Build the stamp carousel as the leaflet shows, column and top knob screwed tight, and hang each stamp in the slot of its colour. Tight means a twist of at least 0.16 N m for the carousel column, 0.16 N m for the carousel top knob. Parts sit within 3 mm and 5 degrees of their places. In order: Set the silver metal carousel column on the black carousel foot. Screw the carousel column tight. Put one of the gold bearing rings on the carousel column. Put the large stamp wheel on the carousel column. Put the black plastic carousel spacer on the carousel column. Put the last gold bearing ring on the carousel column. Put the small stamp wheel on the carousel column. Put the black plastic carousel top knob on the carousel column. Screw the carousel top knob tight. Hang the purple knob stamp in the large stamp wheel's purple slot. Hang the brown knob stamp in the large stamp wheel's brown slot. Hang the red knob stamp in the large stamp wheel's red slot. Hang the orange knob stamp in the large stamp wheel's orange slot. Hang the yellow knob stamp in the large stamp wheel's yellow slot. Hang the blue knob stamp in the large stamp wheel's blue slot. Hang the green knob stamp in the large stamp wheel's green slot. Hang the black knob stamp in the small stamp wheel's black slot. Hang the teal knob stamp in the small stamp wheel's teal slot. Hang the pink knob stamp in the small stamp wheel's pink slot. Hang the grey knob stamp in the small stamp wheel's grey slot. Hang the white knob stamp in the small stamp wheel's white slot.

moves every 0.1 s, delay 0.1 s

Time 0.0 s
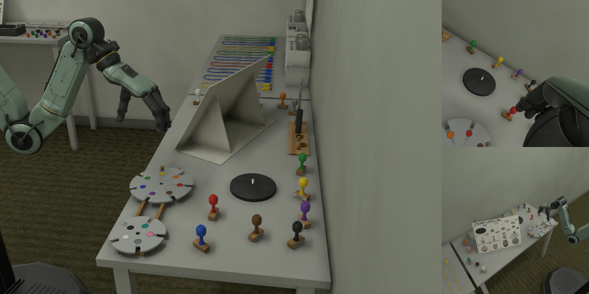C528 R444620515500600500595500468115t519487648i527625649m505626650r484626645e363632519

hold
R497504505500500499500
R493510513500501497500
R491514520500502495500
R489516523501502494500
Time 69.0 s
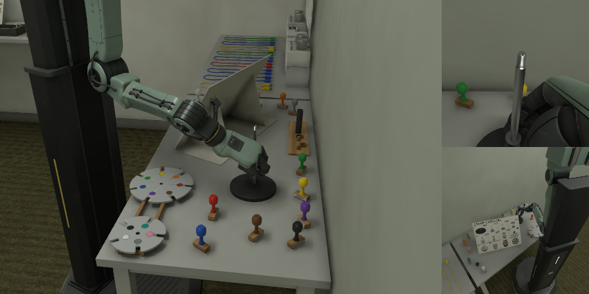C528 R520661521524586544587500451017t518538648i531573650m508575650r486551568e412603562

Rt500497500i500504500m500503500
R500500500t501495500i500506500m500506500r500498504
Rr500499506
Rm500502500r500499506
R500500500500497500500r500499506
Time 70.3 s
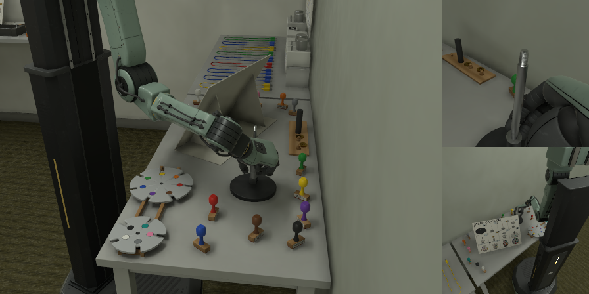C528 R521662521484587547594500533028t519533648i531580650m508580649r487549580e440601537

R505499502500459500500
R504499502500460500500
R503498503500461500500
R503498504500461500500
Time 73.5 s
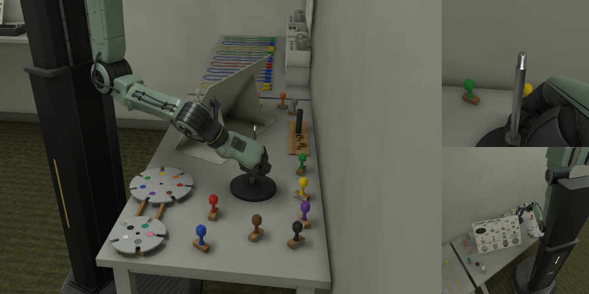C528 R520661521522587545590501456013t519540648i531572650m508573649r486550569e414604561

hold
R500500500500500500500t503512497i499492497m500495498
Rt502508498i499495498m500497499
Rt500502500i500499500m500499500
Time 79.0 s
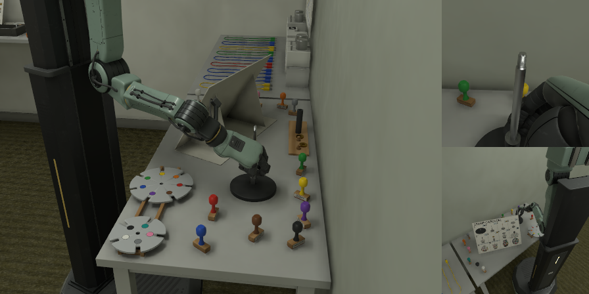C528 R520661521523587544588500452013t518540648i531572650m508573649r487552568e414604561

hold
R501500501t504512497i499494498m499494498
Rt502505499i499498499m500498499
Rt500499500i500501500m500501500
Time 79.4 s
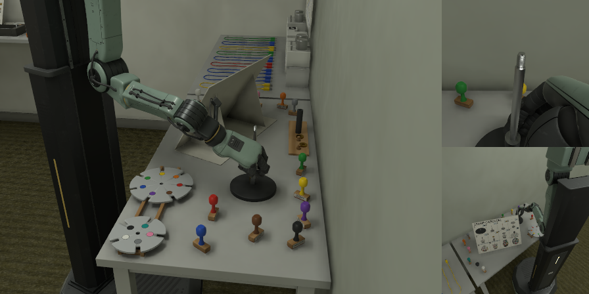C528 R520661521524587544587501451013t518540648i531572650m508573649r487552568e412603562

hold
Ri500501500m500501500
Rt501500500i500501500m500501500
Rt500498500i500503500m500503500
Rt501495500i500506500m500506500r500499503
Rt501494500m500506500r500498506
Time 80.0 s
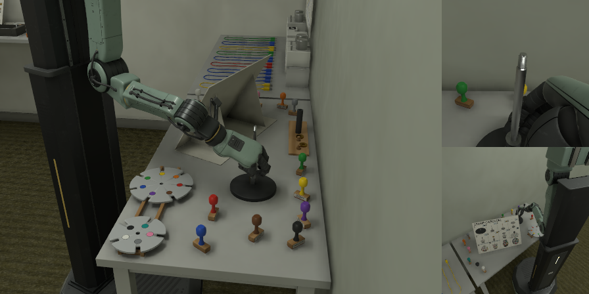C528 R520661521524587544587500451020t518537648i531575650m508576649r487552568e412603562

Rt501497500m500503500r500499506
R500501500499498500500t501499500r500499506
R501501499500487500500m500499500r500499506
R503500499500474500500r500498505
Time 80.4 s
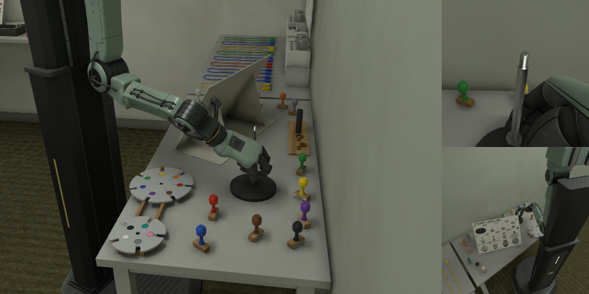C528 R520662522522587544589500455028t519533648i531580650m508581649r487550575e413603562

R505499497500466500500
R505500497500461501500
R504499498501458501500
R504498499501457500500
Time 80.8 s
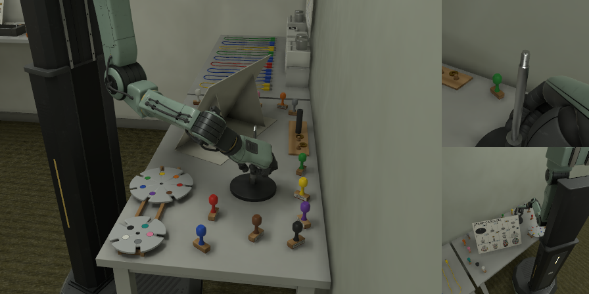C528 R521662521497587549600500506028t519533648i531580650m508580649r487548579e428604548

R505498500500457500500
R505498501500458501500
R504498501500459501500
R504499501500460501500
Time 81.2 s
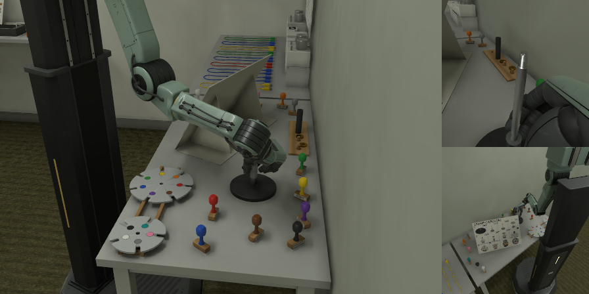C528 R521662521468587537576501565028t519532648i531580650m508580649r487548579e451597530

R503499502500461501500
R503498504500461500500
R503498504500461500500
R502499503500467501500
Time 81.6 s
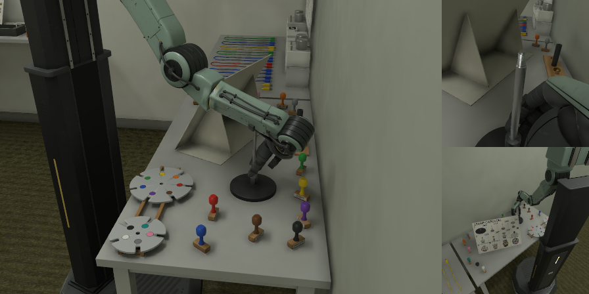C528 R522662521452587513527500596028t519532648i531580650m508580649r487548579e473585523

R501499502500482501500
hold
hold
hold
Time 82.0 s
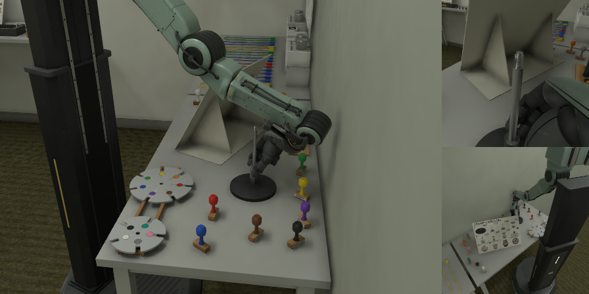C528 R522661522449586502504500600028t519532648i531580650m508580649r487548579e485577523

R500500499500500499500t500502501i500497500m500498501
R500500499t500505501i500494500m500495501
R499500499500501499500t500505500m500495500
Rt500506500i500494500m500494500
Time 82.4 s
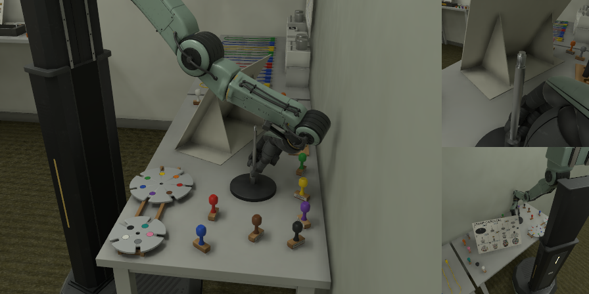C528 R522661521450587502504500600022t519535649i531576650m508577650r487548579e484578523

Rt500503499i500499499m500498499
R500500500500502500500t501507498i499497499m500496498r500500499
R500500498500517500500t501512496i499494498m500494497r500500496
R499500496501532500500t502515495i498492498m499492497
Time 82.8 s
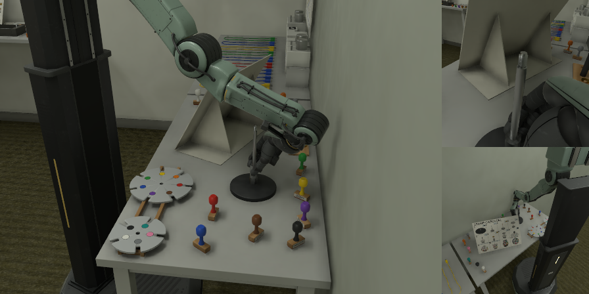C528 R522661521451587504509501600015t520539648i531574650m508574650r487548579e482579524

R497500496501539500500t501513496i499493498m499495498r500500496
R497500496500541500500t502514496m500494498r500500497
R497500497500541500500t502513496i499492497r500500497
R496500498500540500500r500501497
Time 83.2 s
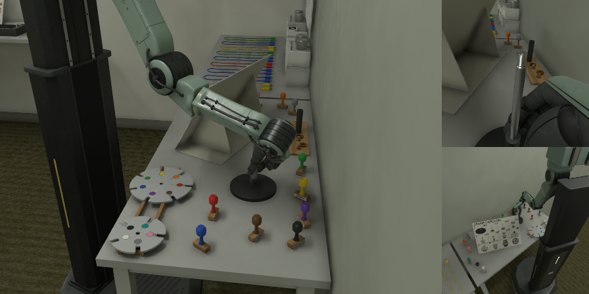C528 R521661521462587531563500577013t519541648i531573650m508574650r487549574e464591524

R496500499500541500500r500501497
R496500499500541500500
R496500500500542499500i498493498r500501497
R496501501500542499500
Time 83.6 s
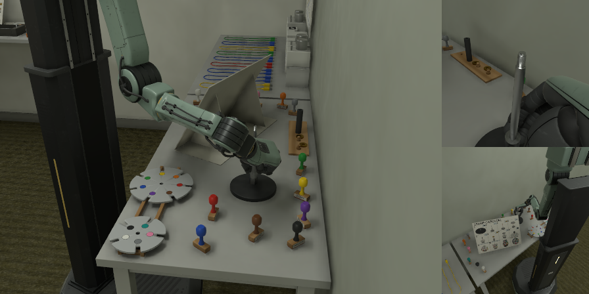C528 R521661521487587548597500526013t519540648i531573650m508574649r487550570e440601537

R496501501500541500500
R497501502500538500500r500502499
R497501502500535500500
R498501502500525499500
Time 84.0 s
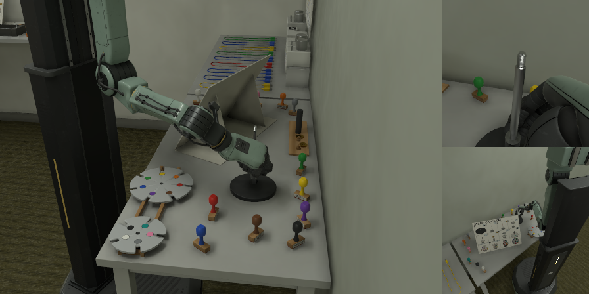C528 R520661521514587548596500473013t519540648i531573650m508573649r487551568e420604556

R500500501500511499500
hold
hold
R501500500499500500500t502510497i499495498m499496498
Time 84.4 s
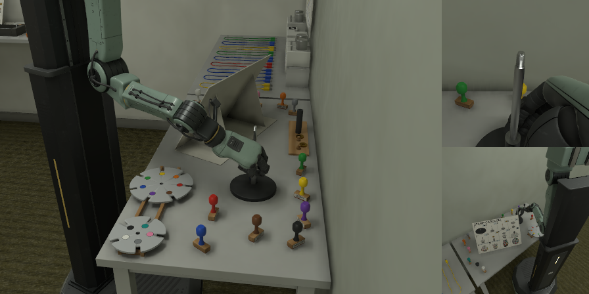C528 R520661521525586544587500451014t518540648i531573650m508573649r487552568e412603562

Rt501503499i500499499m500499499
Rt500499500i500501500m500501500
hold
R500501500i500501500m500501500
Rt501500500i500501500m500502500
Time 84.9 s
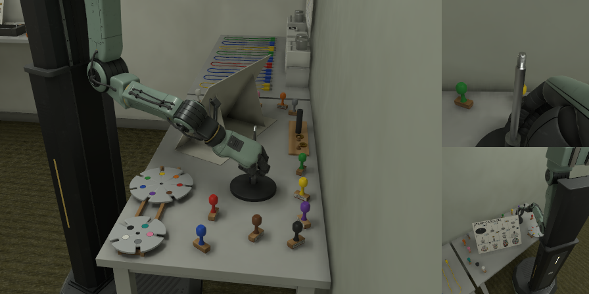C528 R520661521525587543587499451017t518538648i531574650m508574649r487552568e412603562

Rt500497500i500504500m500504500
Rt501495500i500505500m500505500r500498504
Rt501495500r500499506
Rr500499506
R500500500500497500500r500499506
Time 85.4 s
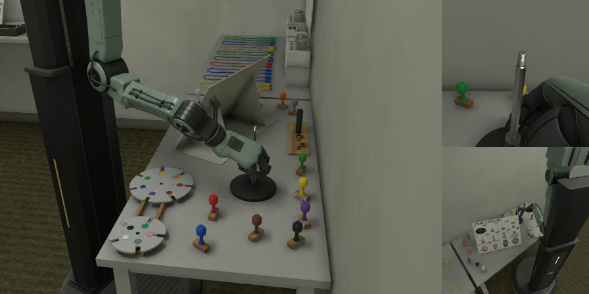C528 R520662521525587543587499451026t519534648i531579650m508579649r487551571e412603562

R502500499500484500500r500498505
R503500498500472500500r500498505
R504499497500465500500
R505499498500460501500
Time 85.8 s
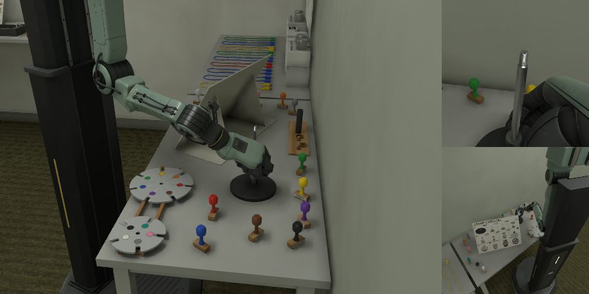C528 R520662521515587547596499472028t519532648i531579650m508580649r487549578e419604556

R505499499500458501500
R504498499500457500500
R504498500501457500500
R505498501500458501500
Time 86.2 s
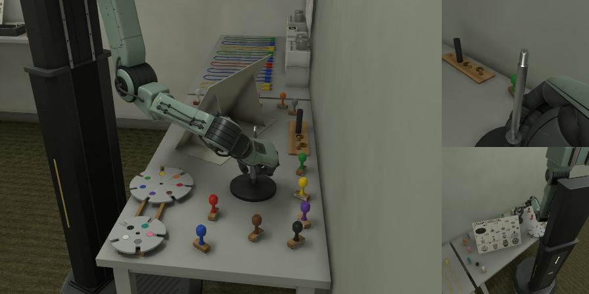C528 R521662521488587548597499525028t519532648i531579650m508580649r487548580e440601537

R505499502500459501500
R504499502500459501500
R503498503500459500500
R503498504500460500500
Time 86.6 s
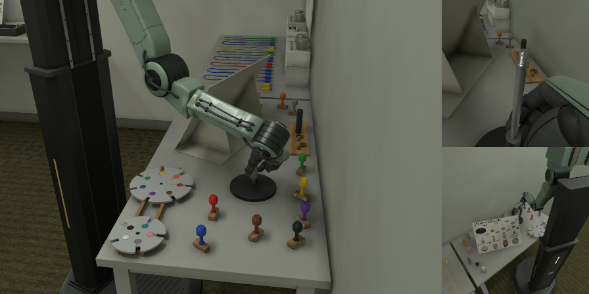C528 R521662521459587529557500582028t519532648i531579650m508580649r487548580e463591524

R502499504499460500500
R502498503499471500500
hold
R500499500500498500500
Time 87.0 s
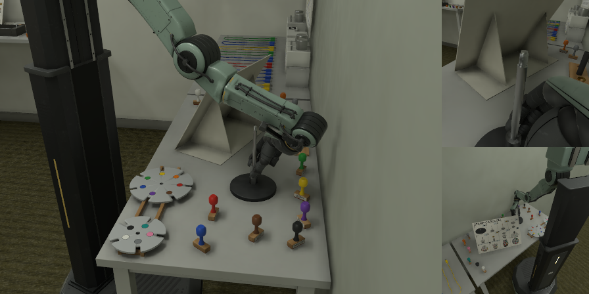C528 R522662521451587503507500600028t519532648i531579650m508580649r487548580e482579523

hold
R499500500
R500500501500500501500t500503500i500497500m500497500
R500500501500499501500t500507500i500496500m500493500
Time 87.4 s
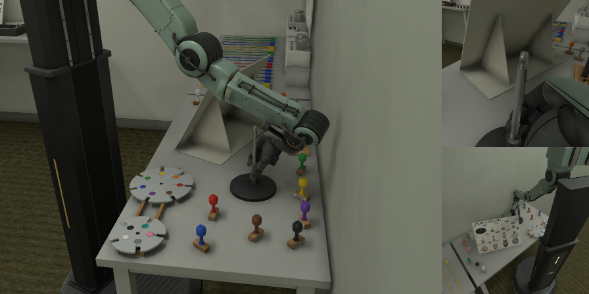C528 R522661521451587502505500600028t519532648i531579650m508580649r487548580e483578523

Rt500509500i500496500m500494500
R500500500t500503500i500496500
Rt500498500i500496500m500501500
Ri500496500
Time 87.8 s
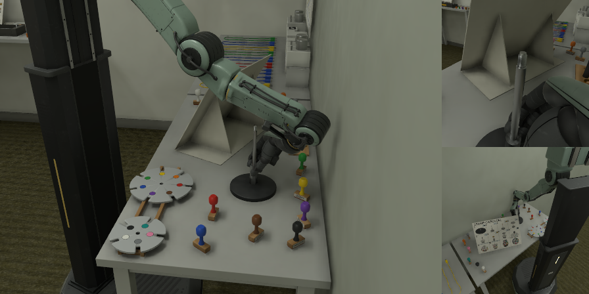C528 R522661521450587502504500600017t519538649i531575650m508575650r487548580e484577523

R499500499500512500500t501505499i500499499m500498499
R499500497500528500500t501512497i499497498m500494498r500500497
R497501496500536500500t502517495i499494497m500492497r500500496
R496500496500538500500
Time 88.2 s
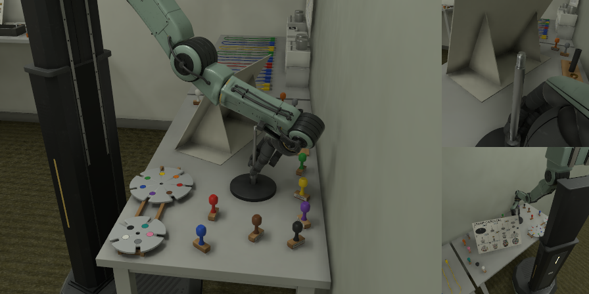C528 R522661521451587512524500597015t519539648i531573649m508574649r487548579e477582523

R496500497500539500500t502514496r500500496
R496501498500540500500i498493498
R496500499500541500500r500500497
R495500499500541500500t502513496r500501497
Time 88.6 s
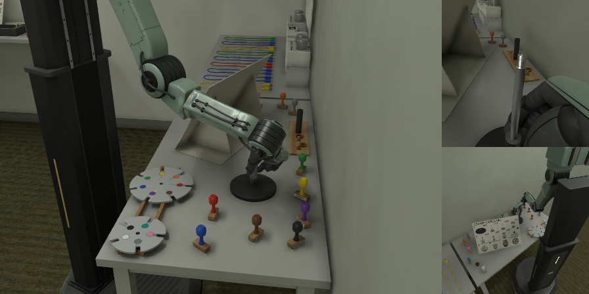C528 R521662521466587536574501567014t519541648i531573649m509574649r487548574e455595528

R495501500500542500500
R495501501500542500500r500501497
R495501501500542500500
R496501502500540500500t503513496r500501497
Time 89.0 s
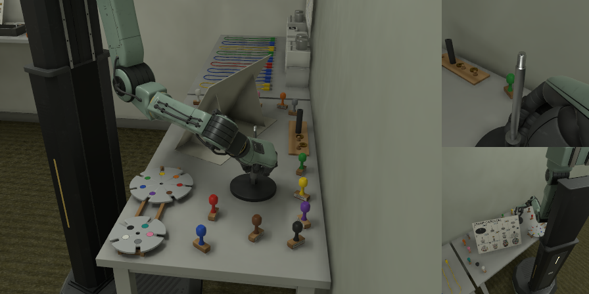C528 R520661521494587550599501511014t519541648i531573649m509574649r487549571e433603544

R496501502500537499500
R497501502500532499500
R499500502499519500500r500501499
hold
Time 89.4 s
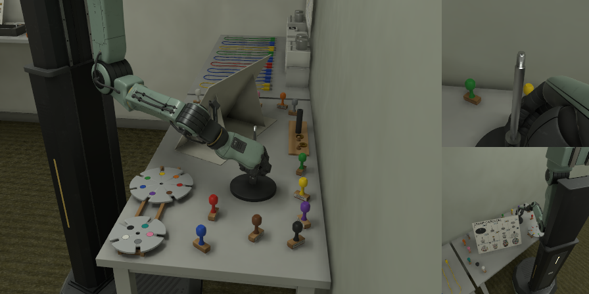C528 R520662521519586547592501462014t519541648i531573649m509574649r487550568e415604560

R500501500
hold
Rt502509498i499495499m499495499
Rt500503500i500499500m500499500
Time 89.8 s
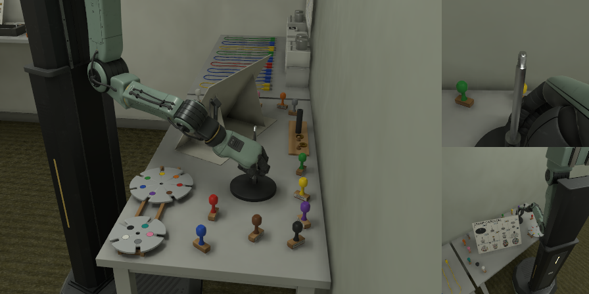C528 R520662521524587543588500452014t519540648i530573649m509574649r487551567e412603562

Rt500499500i500501500m500501500
hold
Ri500501500m500501500
Rt500499500i500501500m500501500
Rt500497500i500503500m500504500
Rt500496500
Rt500498500
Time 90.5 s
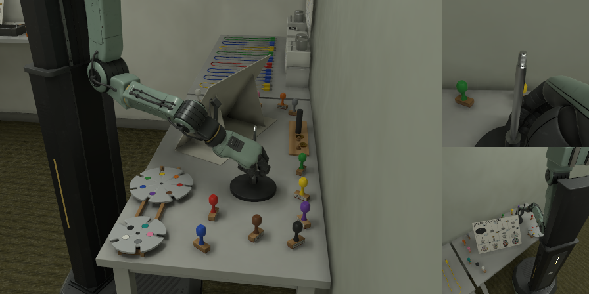C528 R520662521524587544588500452019t519538648i531576650m508576649r487551567e412603562

Rt500498500i500501500r500498505
R501500500500497500500t500498500i500501500r500497508
R502500499500484500500i500501500r500498509
R503500498500472500500t501498501m500501501r500499507
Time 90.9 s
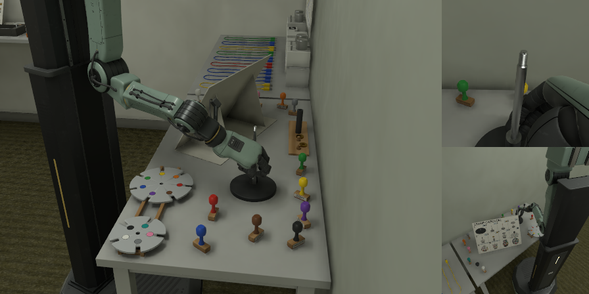C528 R520662522523587544589500454025t519535648i531578650m508579649r487549572e413603561

R504499497501465500500
R505499497501460500500i500501500r500500503
R505498498500458500500
R504498499500457500500
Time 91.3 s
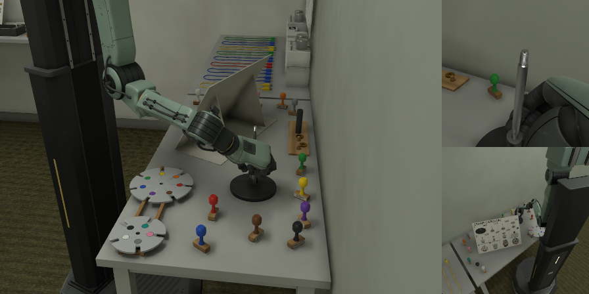C528 R520662521499587550600500502028t520533649i531579650m508580650r487548579e429604547

R504499501501457501500
R505499501501459501500
R505498501500460500500
R504498502500460500500
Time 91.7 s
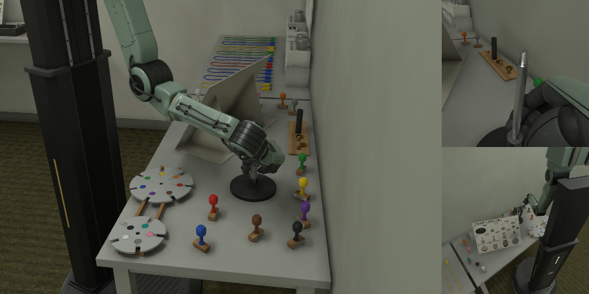C528 R521662521469586540579500561028t520533649i531580650m508580650r487548580e452597529

R503499503500460500500
R503499504500461500500
R503498504500462500500
R502498503500470500500
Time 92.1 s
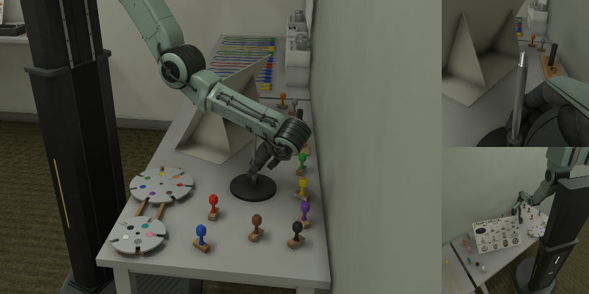C528 R521662521453587516531499595028t520533649i531580650m508580650r487548580e474584523

R501499501499485500500
hold
hold
hold
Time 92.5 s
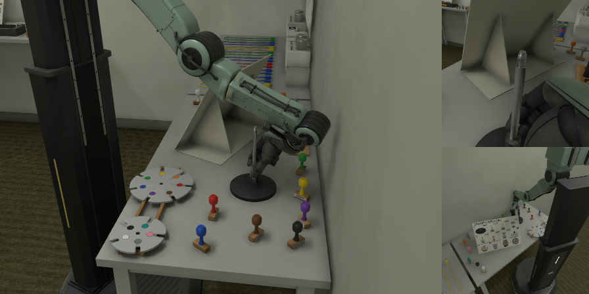C528 R522662521450587502504500600028t520533649i531580650m508580650r487548580e484577523

Rt500505500i500498501m500496500
R501499500t500506500i500494501m500494500
Rt500506500i500495500
Rt500505500i500493500m500494500
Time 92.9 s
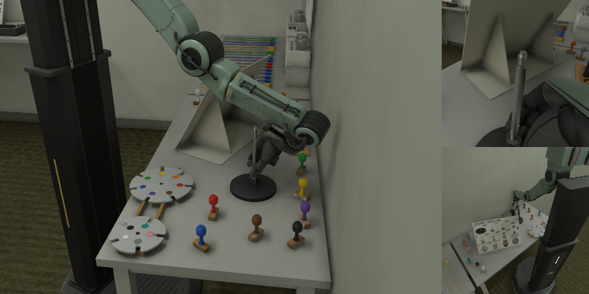C528 R522662521450587502504500600022t520536649i531578651m508577650r487548580e484577523

Rt500503499i500497499m500498499
R500500499500503500500t501508497i499496498m499496497r500500497
R499501498500517500500t501513495i499494497m499494496r500500496
R499500497500531500500t501510497i499496499m500494498
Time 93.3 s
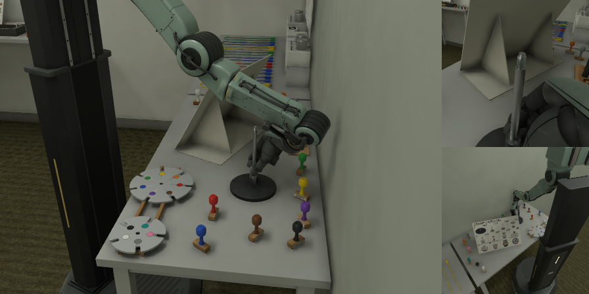C528 R522662521450587503506500600015t520539649i531573650m508575650r487548579e483578523

R498500496501537500500t501510497i499495499r500500497
R497500497500539500500t501512497i499494499r500500497
R497500497500539500500t502514496i499493497m499493497r500500497
R496500498500540500500i499492497r500501497
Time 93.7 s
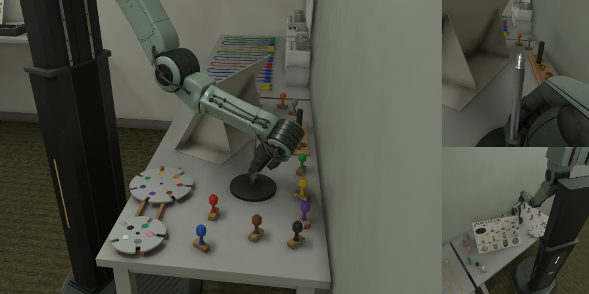C528 R521662521458586527555500584014t519540648i531573650m508574650r487548574e465590524

R496501499500540500500r500501497
R496500499500541500500i498493498r500501497
R495500500500542500500r500501497
R495501501500542500500
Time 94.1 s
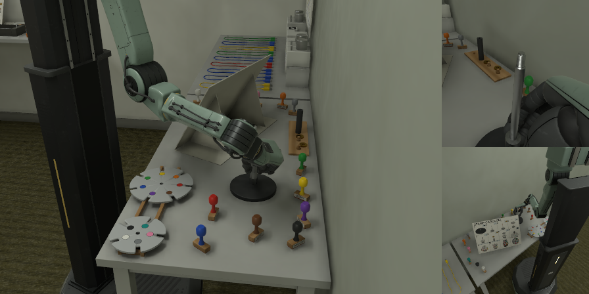C528 R521662521481586547593501536013t519540648i531573650m508573649r487549570e442601536

R496501501499541500500
R496501502499539500500r500502499
R497501502500536500500
R498501502500527500500
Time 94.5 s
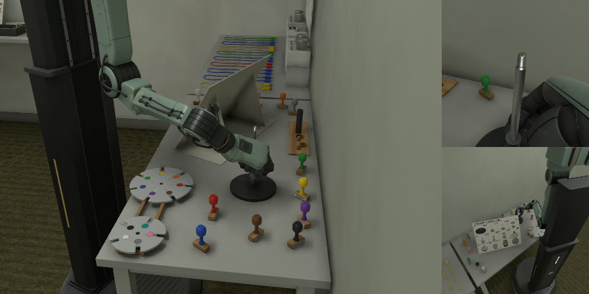C528 R520661521512587549597501475013t519540648i530573650m507573649r487551568e421604555

R499501501499513499500
hold
Rt503512496i499494498m500495498
R500500500500500501500t503509497i499495498m500496499r500500499
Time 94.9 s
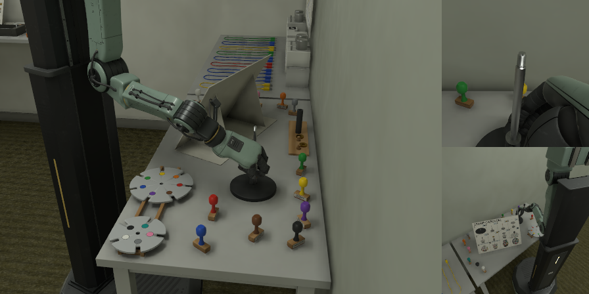C528 R520662521525586544587500451013t519540648i530573650m507573649r487552568e412603562

Rt502511497i499494498
R500500500500500500500t502510498i499495499
Rt501505498i500497499m500498499
Rt500501500i500499500m500499500r500500501
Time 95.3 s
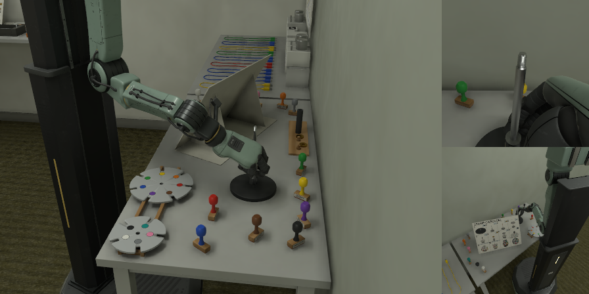C528 R520661521524587544587500451014t519540648i530573650m507573649r487552567e412603562

Rt500499500i500501500m500501500
hold
Rt500499500i500501500m500502500
Ri500501500
Rt500496500i500505500m500505500
Rm500504500
Rr500499503
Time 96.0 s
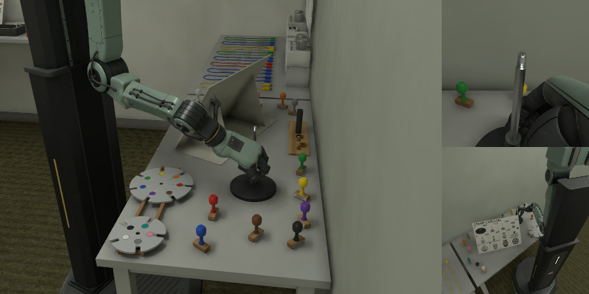C528 R520662521524587544587500451020t519537648i531576650m507577649r487552568e412603562

Rt501498500r500497507
R501501500500493500500r500497508
R502501499500480500500m501500500r500498507
R504499497500470500500t500499500r500499505
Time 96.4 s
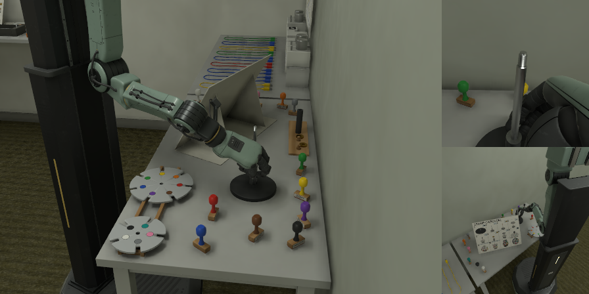C528 R520662522522587545589500455026t519534648i531579650m507580649r487549574e414604561

R505499497500464500500
R504499498500461500500r500500502
R504499499501459500500
R504499500501458501500
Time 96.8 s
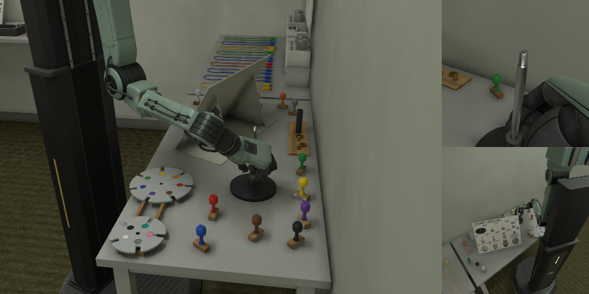C528 R521662521498587550600500505027t519533648i531579650m508579649r487548579e430604546

R505498500500458501500
R505498501500458500500
R505498502500459500500
R504499503500460500500
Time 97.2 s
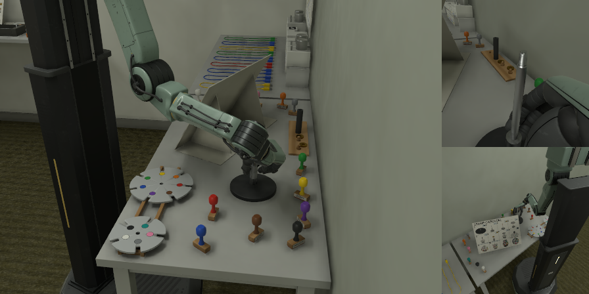C528 R521662521472587541582500557027t519533648i531579650m508579649r487548580e453596529

R503499503500461500500
R502499503500461501500
R502499504500462500500
R502498503500473500500
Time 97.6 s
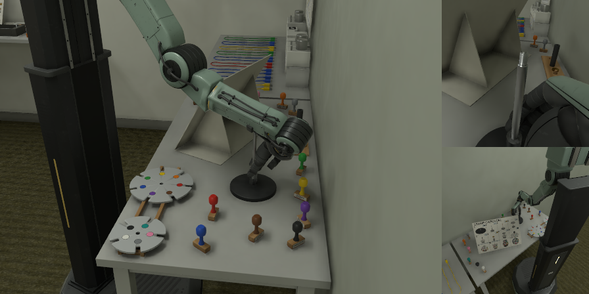C528 R521662521452586515529499596027t519533648i531579650m508579649r487548580e476583522

R501498502499488500500
R500499500
hold
Ri500499500
